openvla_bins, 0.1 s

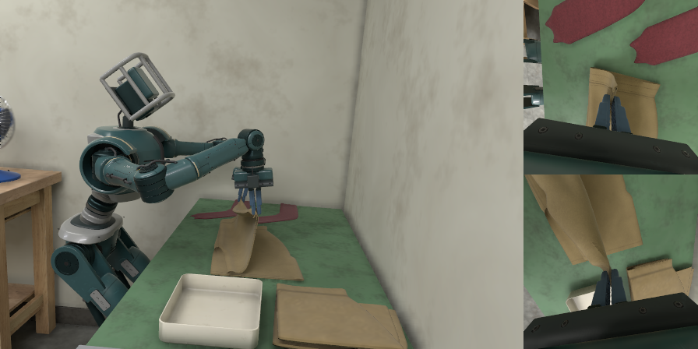R -15 105 1227, 8 98 19, 100 -7 -5, 5. L -82 98 1668, -23 96 19, 97 23 0, 5. Base. Camera 551, 7 -98 -20

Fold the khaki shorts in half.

118 119 126 128 129 122 7 123 123 127 128 129 124 7 128 128 128
